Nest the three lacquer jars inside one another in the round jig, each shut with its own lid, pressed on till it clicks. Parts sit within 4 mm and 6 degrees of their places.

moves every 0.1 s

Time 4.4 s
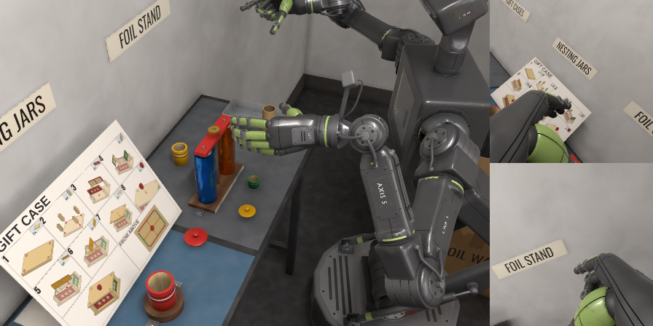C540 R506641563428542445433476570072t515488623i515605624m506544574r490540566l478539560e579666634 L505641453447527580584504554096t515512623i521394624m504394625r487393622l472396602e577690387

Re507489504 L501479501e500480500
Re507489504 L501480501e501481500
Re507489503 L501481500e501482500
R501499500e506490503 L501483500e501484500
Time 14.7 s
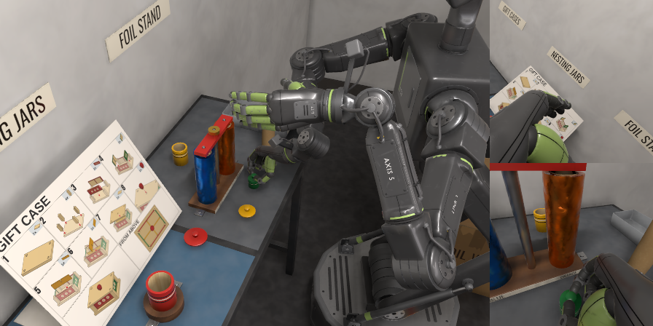C540 R503729500454586477455500589004t518533606i518558608m506545563r490543556l478542551e543676562 L505627453447527580584504554096t515512623i521394624m504394625r487393622l472396602e577675387

R502481501500501500500t499505498m500500499
R504470503t500503499i501496498
R507461504500499500500t500501499i500497498m500499501r500500501l501500501
R508454506500497500500i501497498m500499503r500499502l501499502
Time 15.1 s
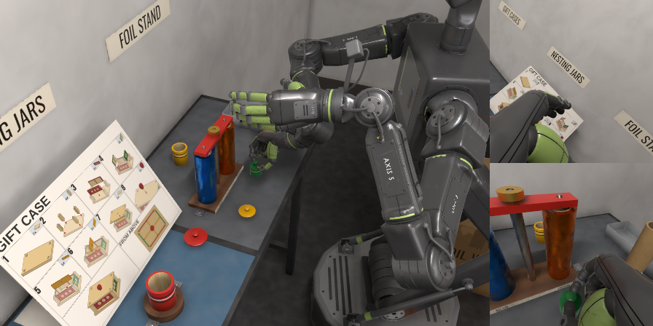C540 R504718501454586477455500589004t518533607i518558608m506545563r490543556l478542551e541670564 L505627453447527580584504554096t515512623i521394624m504394625r487393622l472396602e577674387

R508449507500496500500m500499504r500499503e493454512
R505448512500495500500t501502499i501496498l500499502e496438515
R501449520500494500500i501495498m500500501l500500501e501436525
R494456529500493500500t501503498m500500499r500500499e507447536
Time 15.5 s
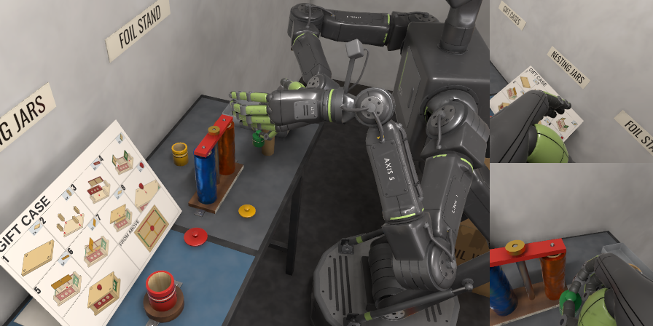C540 R506693507456585473447500585003t519533607i519558608m506544566r490542559l478541554e540647571 L505627452447527580584504554096t515512623i521394624m504394625r487393622l472396602e577674387

R486466538500492500500t500502499i500497498m500500499r500500499l500500499e511466546
R479476544500491500500m500500501l501500500
R474485546500490500500r500500501
R469497543500490500500
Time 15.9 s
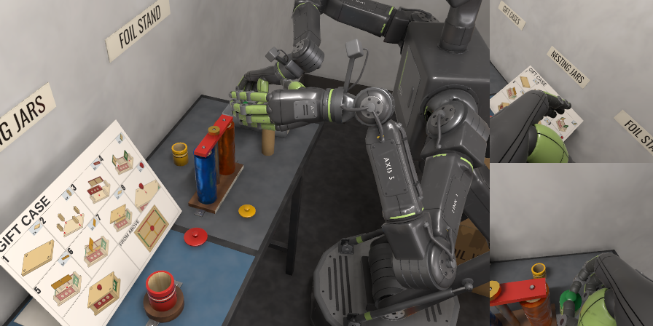C540 R496685525461586467436500577003t519533606i518559607m506544567r490542559l479541554e546637593 L505627453447527580584504554096t515512623i521394624m504394625r487393622l472396602e577674387

R463506536500490500500
R459515528500489500500i501496499l500500501
R458524521500489501500
R458530513500490501500t500503499i501495498m500500499r500500499l500500499
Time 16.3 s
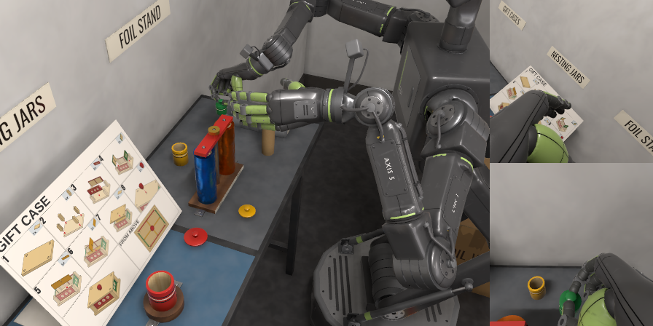C540 R478693536467586461424500565003t519533607i519559608m506544567r490542560l479541554e551643605 L505627453447527580584504554096t515512623i521394624m504394625r487393622l472396602e578674387

R458533507500490501500t500504498m500500498r500500498
R460532503500490501500i501494497m500500497l500501498
R463528500500491501500t500505498r500501498l500501498
R469522497499492500500i501494497m500501498
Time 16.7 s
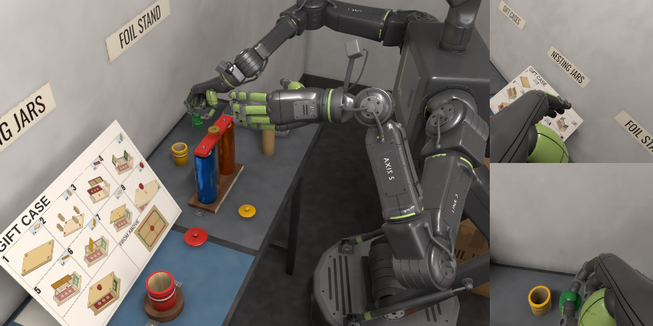C540 R463705538472586457416500555003t519533607i519558608m506544564r490542558l478541552e548652602 L505627453447527580584504554096t515512623i521394624m504394625r487393622l472396602e578674387

R476517495499493500500r499501498
R483512494500495501500
R490508494500497501500
R495503496t501504498i501495497
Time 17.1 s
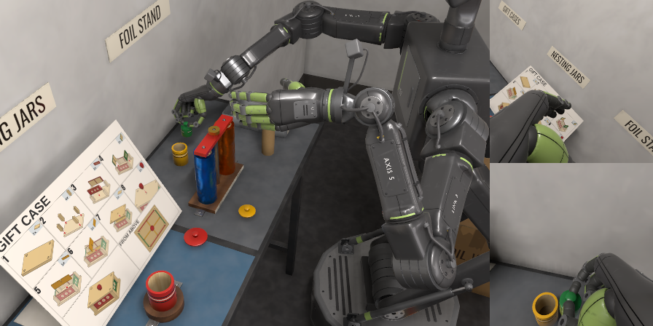C540 R454711535476586454412500547004t519533607i519558608m506545563r489543556l478542551e545656596 L505627453447527580584504554096t515512623i521394624m504394625r487393622l472396602e578674387

Rt500502498i500497498
R501499500500500500500t500502499i500497499m500499502r500499502l501499501
Rm500499503r500499503l501499502
Rm500499503
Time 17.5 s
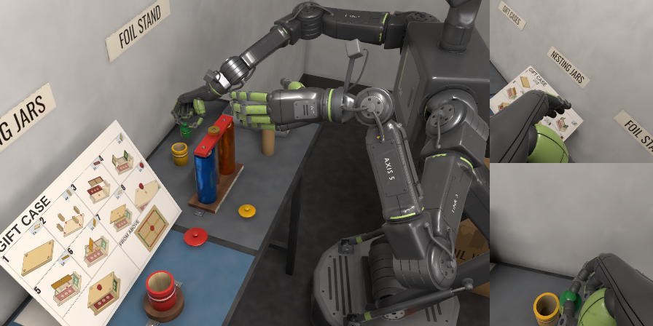C540 R454711535476586454412500547003t519533607i518559608m506544565r490542558l479541553e545656595 L505627453447527580584504554096t515512623i521394624m504394625r487393622l472396602e578674387

Rm500500502l500500502
hold
R501499500
R496501490501500499500
R490504478503500498500
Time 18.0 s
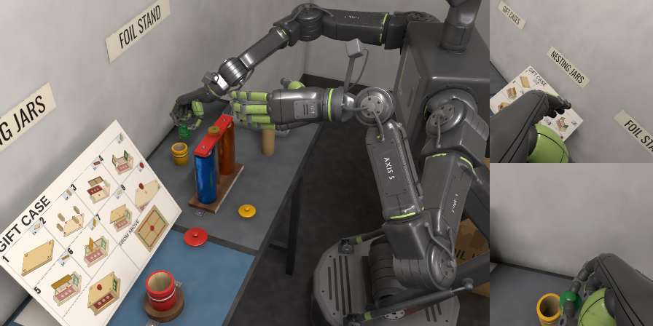C540 R453712533476586455412501547004t519533607i518559608m506544567r490542559l478541554e544656593 L505627453447527580584504554096t515512623i521394624m504394625r487393622l472396602e578674387

R489506476503500498500
R493506484502500499500
R497505494
R500505500
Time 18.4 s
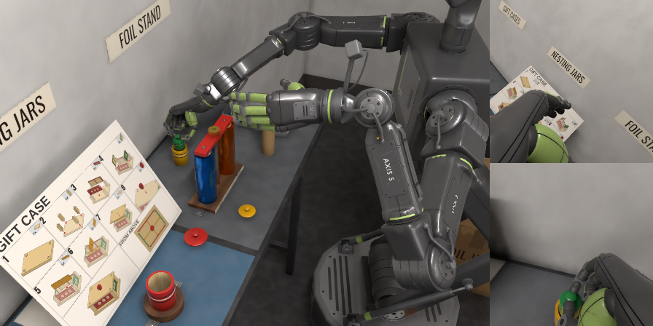C540 R449715525478588458412501547004t519533607i518559608m506544567r490542559l478541554e541658582 L504628452447527580584504554096t515512623i521394624m504394625r487393622l472396602e578674387

R501506502
R501507501
R501504500
hold
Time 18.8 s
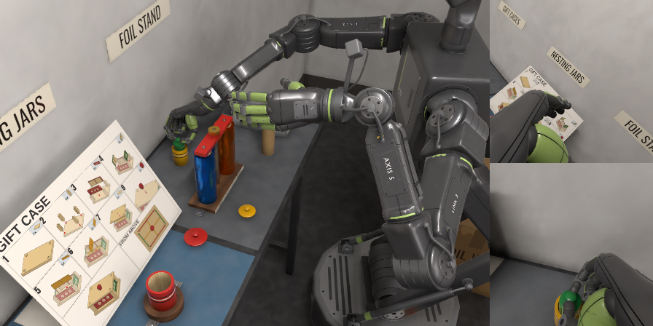C540 R449718526478588458412501547004t519533607i518559608m506544567r490542559l478541554e541660581 L505627453447527580584504554096t515512623i521394624m504394625r487393622l472396602e578674387

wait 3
R501499501
hold
R502499501
hold
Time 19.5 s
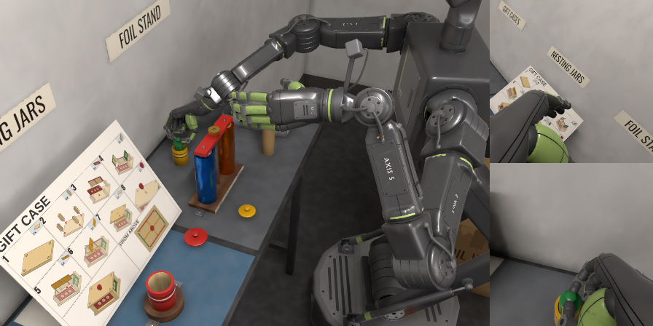C540 R449718526478588457412501547004t519533607i518559608m506544567r490542559l478541554e541660582 L505627453447527580584504554096t515512623i521394624m504394625r487393622l472396602e578674387

hold
hold
R501506501
R501512501
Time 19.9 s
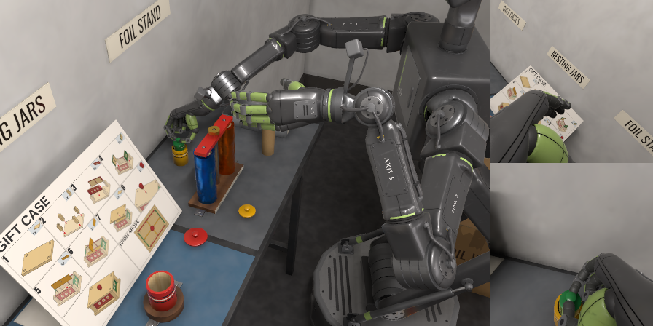C540 R449718526478588457412501547004t519533607i518559608m506544567r490542559l478541554e541660582 L505627453447527580584504554096t515512623i521394624m504394625r487393622l472396602e578674387

R501512501
R501507501t500501499i501497498m500500501r500500501
R501503501i500499500r500500501
R501501501t500499500i500501500m500500499r500500499
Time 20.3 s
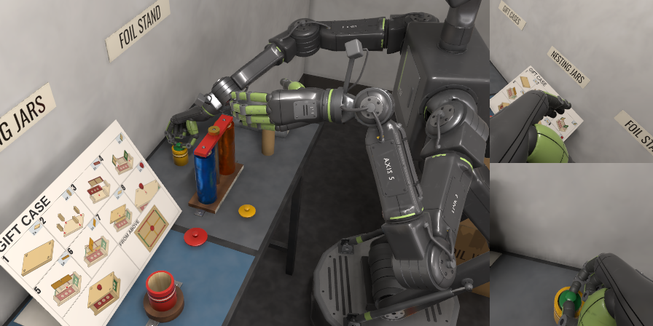C540 R449723526478588457412501547004t519533607i518559608m506544567r490542560l478541554e541663581 L505627453447527580584504554096t515512623i521394624m504394625r487393622l472396602e578674387

Rt500497501i499503500m500500499r500500499
hold
Rt500498500
hold
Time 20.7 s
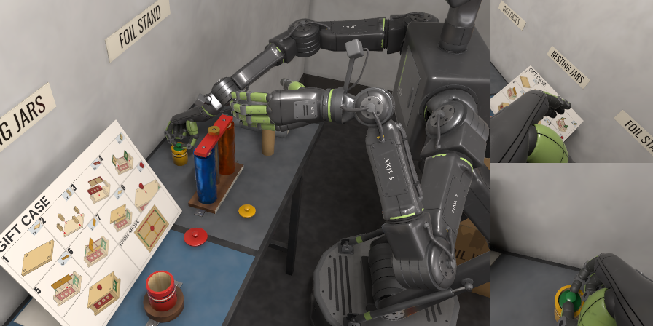C540 R449723526478588458412501547006t519531607i518560608m506544566r490542559l478541554e541663581 L505627453447527580584504554096t515512623i521394624m504394625r487393622l472396602e578674387

Rt500498500
hold
R502495500t500498500
R504485499500502500500i500502501
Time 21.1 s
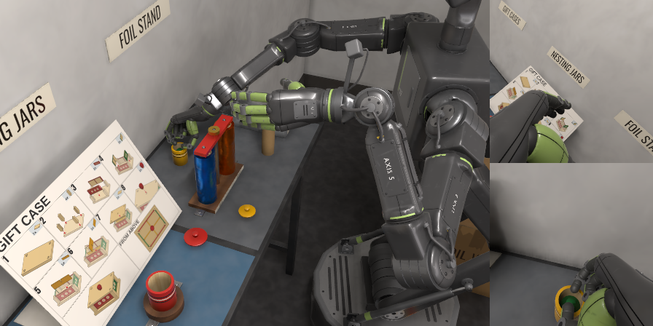C540 R449722526478588458412501548008t519529607i518561608m506544566r490542559l478541554e541662581 L505627453447527580584504554096t515512623i521394624m504394625r487393622l472396602e578674387

R506474498500503500500t500501500i500502500m500500503r500500502l500500501
R508465497499503501500t499502500i500501500m500499505r500499504l500500502
R511459496499503501500t498497500i499505499m500500506r500499504
R513453494499503500500m500500505r500498503
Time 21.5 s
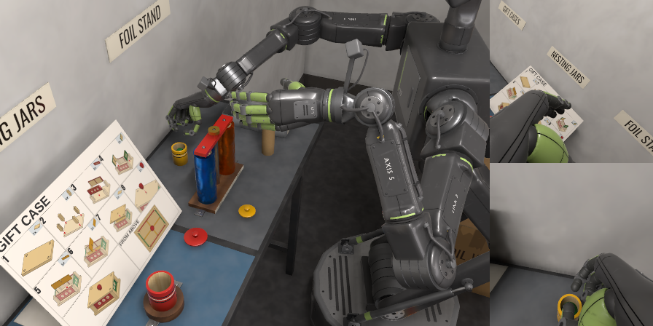C540 R453706524475587458415500552010t518529606i518565608m506544571r490541563l478541556e542655584 L505627453447527580584504554096t515512623i521394624m504394625r487393622l472396602e578674387

R515450492499503500500m500500502r500499503l500500502
R517451490499503501500t500499500i500501500m500500502r500500502
R522454488499503501500r500500502
R528458486l501500501
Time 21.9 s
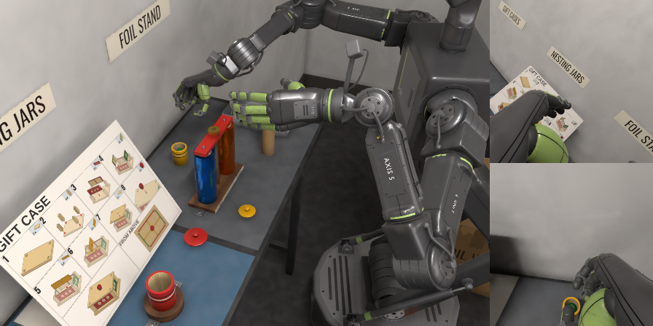C540 R461686519472586458417500556013t517527606i517567608m506544574r490540565l478541558e543643586 L505627453447527580584504554096t515512623i521394624m504394625r487393622l472396602e578674387

R534466482499502500500
R539479479499502500500l501499501
R544491475499501500500
R545499474499501501500
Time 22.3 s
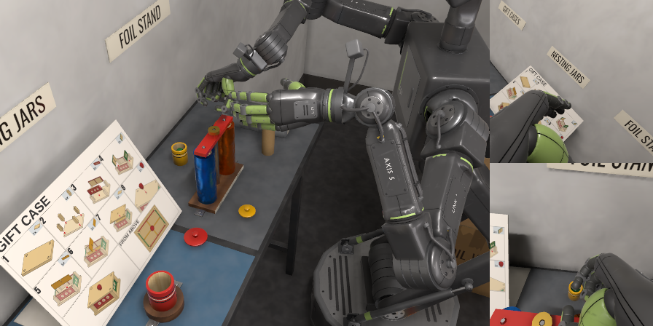C540 R478678509470585458419500558013t517527606i517567608m506544574r490540566l479540559e544636586 L505627453447527580584504554096t515512623i521394624m504394625r487393622l472396602e578674387

R545504474l500499501
R545508474499501500500
R543513474499501500500
R538522475499501500500
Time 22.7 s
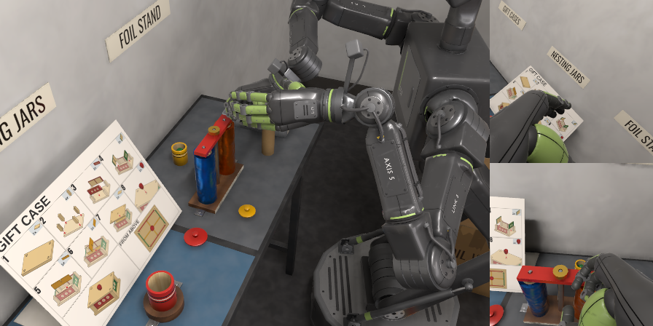C540 R496683497468584457420500559013t517527606i517567608m506544574r490540566l478539560e543635579 L505627453447527580584504554096t515512623i521394624m504394625r487393622l472396602e578674387

R532531476499501500500
R523539478
R515544481499501500500
R508547485499501501500e496536478
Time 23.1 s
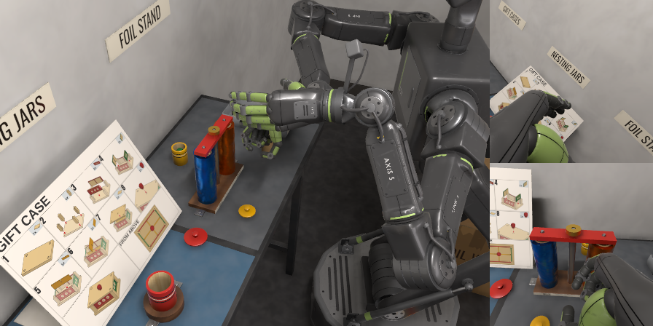C540 R505701487467584457421500561013t517527606i517567608m506544574r490540566l478539560e540644568 L505627453447527580584504554096t515512623i521394624m504394625r487393622l472396602e577674387

R504546487499501501500e498550484 Le500502500
R502543490499501501500e501553490
R501536492499501501500e505550491
R500529494499502501500e506539493
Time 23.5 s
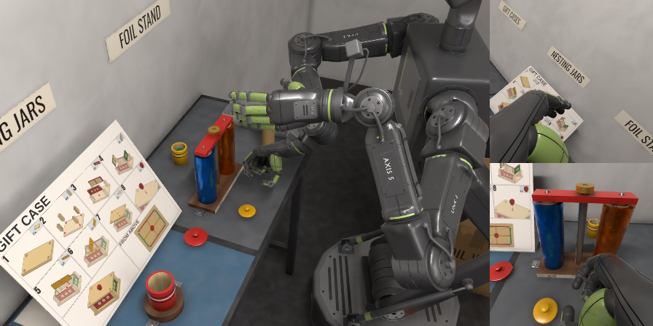C540 R505719483465583456422500562013t517527606i517567608m506544574r490540566l478539560e540665563 L505627453447527580584504554096t515512623i521394624m504394625r487393622l472396602e577674387

R500521495e506529494
R501514497e505521496
R501507499e504514498
hold
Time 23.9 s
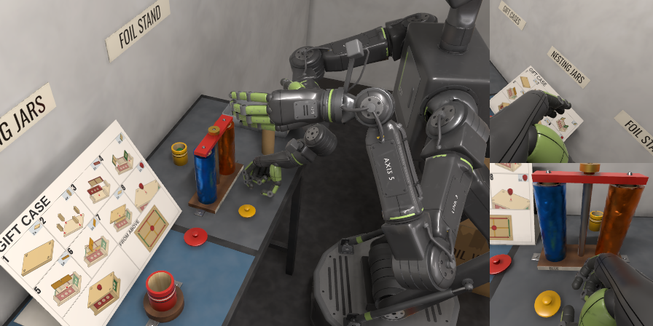C540 R505725481465583456422500563013t517527606i517567608m506544574r490540566l478539560e542675562 L505627453447527580584504554096t515512623i521394624m504394625r487393622l472396602e577674387

hold
R501499501
hold
R498500497
R492504490e504511489
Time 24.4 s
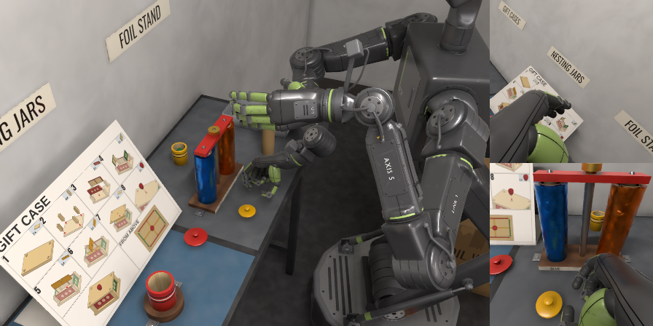C540 R504725481465583456422500563013t517527606i517567608m506544574r490540566l478539560e543675561 L505627453447527580584504554096t515512623i521394624m504394625r487393622l472396602e577674387

R487510484e507517483
R487515483
R489516487t500505500i500495500
R494515493499500501500
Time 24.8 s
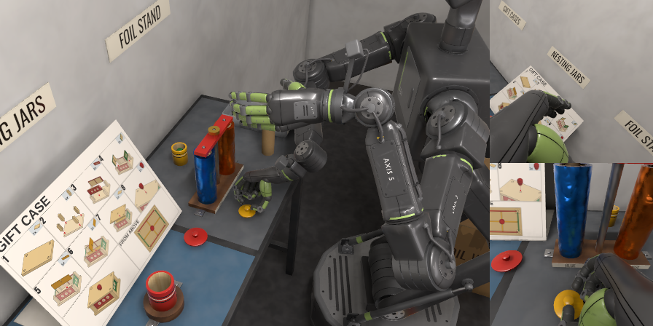C540 R498731474465583457422500563012t517527606i517566608m506544574r490540566l478539560e545681554 L505627452447527580584504554096t515512623i521394624m504394625r487393622l472396602e577674387

R499510498
R501504501i501495500
R501500501t500501500i501495500
Rt500501500i501495500
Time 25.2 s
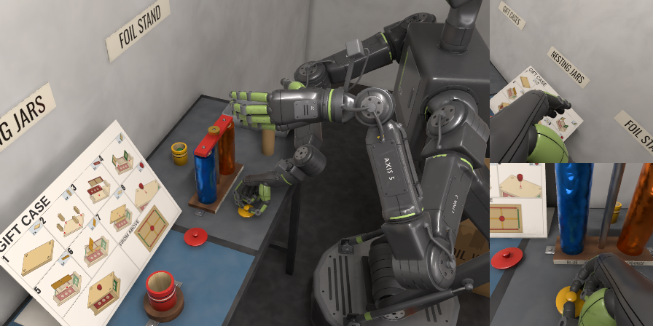C540 R498734473464582456422500563005t518532607i518560608m506544574r490540566l478539560e546682553 L505627453447527580584504554096t515512623i521394624m504394625r487393622l472396602e577674387

Rt500503500i499500500
R501496501t500500499i500498499
R502487504500501500500t500503498i500496498m500500497r500501498l501501498
R503476507t500502498i501496498r500500497
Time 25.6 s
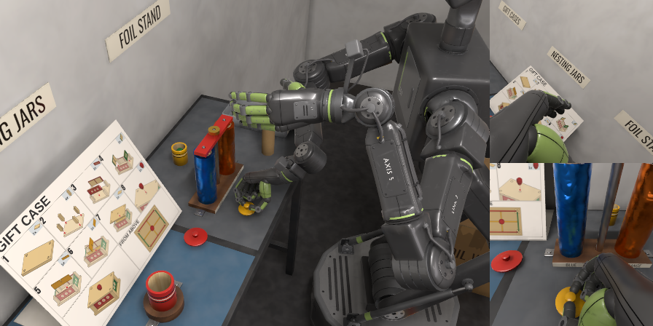C540 R498731474464582456423500564004t518532606i518558608m506544573r490540565l479539559e545681554 L505627452447527580584504554096t515512623i521394624m504394625r487393622l472396602e577674387

R505466511500500500500t500502499m500500497l501501497
R506460514m500500497r500500497
R506456517500499500500m500500497r500500497l500500498e493482518
R506453519t500502499i500496499m500500497l500500498
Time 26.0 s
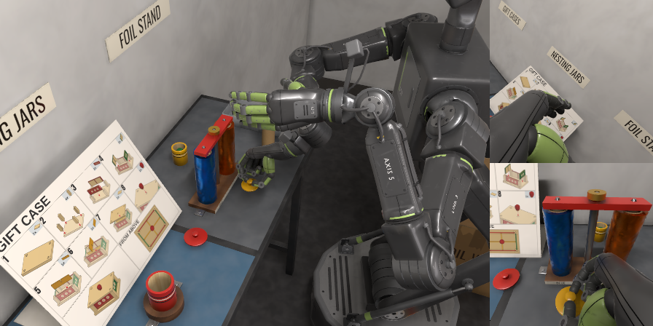C540 R500713480464582456422500563003t518533606i519559608m506544569r490540562l479540556e542673561 L505627453447527580584504554096t515512623i521394624m504394625r487393622l472396602e577674387

R506452520500499500500t500503499m500500497r500501497l500500498e492466520
R504453521500498500500i501495498m500500497l500501498e492450522
R501455523500498500500t500504498m500500497r500501497l500501498e496454524
R496456526500498500500t500503498l500501498
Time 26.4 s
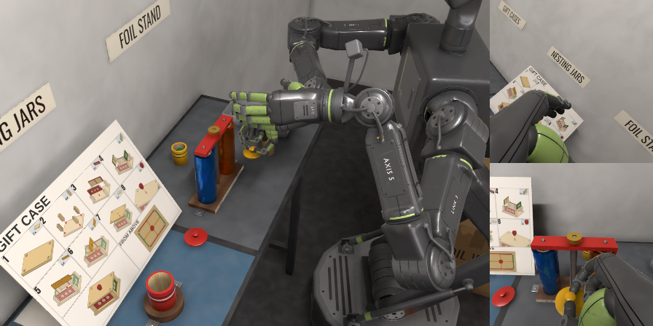C540 R501693490465582455421500561003t518533606i519558608m506544565r490541559l478541553e540656571 L505627452447527580584504554096t515512623i521394624m504394625r487393622l472396602e577674387

R489459529500498500500t500501499i500497498m500501498r500501498
R482465532500498500500m500501500r500501500
R475471534500497500500m500500502r500501501l501499501
R470478534500497500500r500500502
